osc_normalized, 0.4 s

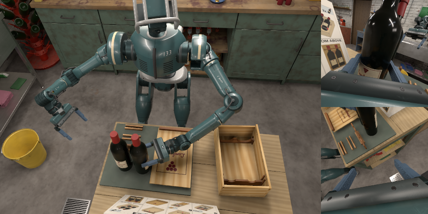R 465 -351 168, 19 54 -82, 94 -33 0, 110. L 562 -18 121, 45 -89 -1, -89 -45 0, 76. Base. Camera 1056 194 1158, -60 -12 -79, -13 99 -5

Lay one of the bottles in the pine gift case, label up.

[0.000, 0.000, 0.000, 0.000, 0.000, 0.000, -1.00, -0.002, 0.009, 0.135, 0.010, 0.004, 0.008, -0.20, 0.000, 0.000, 0.000]
